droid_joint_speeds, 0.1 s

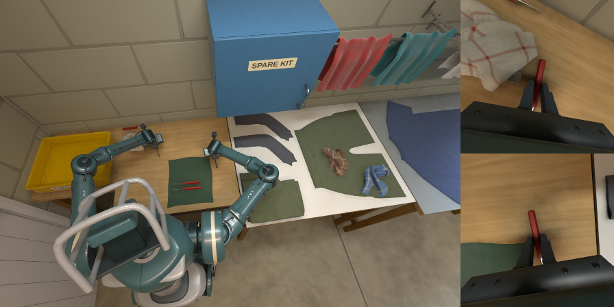R joints 90 50 -102 101 -107 63 -134, 535 -226 18, 35 6 -94, 18 -98 0, 15. L joints 98 15 -118 68 82 -60 76, 636 116 17, 40 12 -91, 28 -96 0, 15. Torso joints 324. Base. Camera -61 -244 1080, 48 -7 -87, -9 -100 2

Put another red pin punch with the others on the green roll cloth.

[0.00, 0.00, 0.00, 0.00, 0.00, 0.00, 0.00, 0.92, 0.00, 0.00, 0.00, 0.00, 0.00, 0.00, 0.00, 0.91, 0.000, 0.000, 0.000, 0.00]
